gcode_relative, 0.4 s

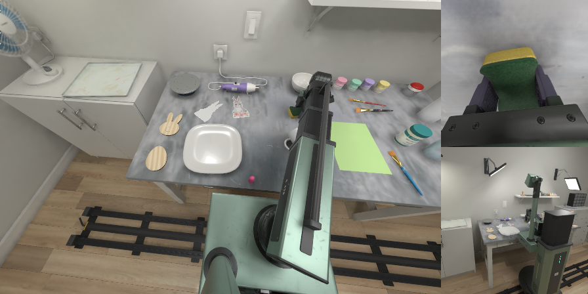R 634 -191 20, 0 0 -100, -99 -16 0, 53. Base. Head 6 59. Camera 23 177 598, 52 5 -85, 10 -100 0

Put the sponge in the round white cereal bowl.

G91 G1 X-2.7 Y-27.7 Z0.2 A0.0 B0.0 C0.0 S50.9
